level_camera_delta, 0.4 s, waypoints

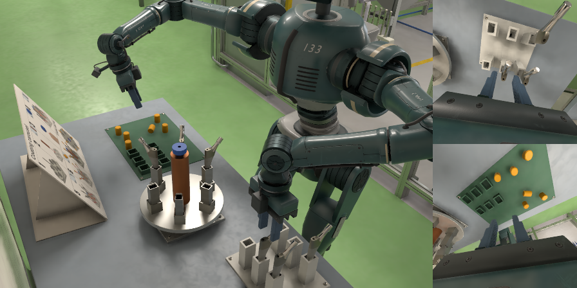R -248 712 1259, 29 96 5, -18 1 98, 32. L 124 721 702, -1 100 -1, 52 0 -86, 34. Base. Camera 895, 1 57 82, 100 -1 0

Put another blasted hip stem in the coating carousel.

R500500500 L499554500500501500500 B500500500
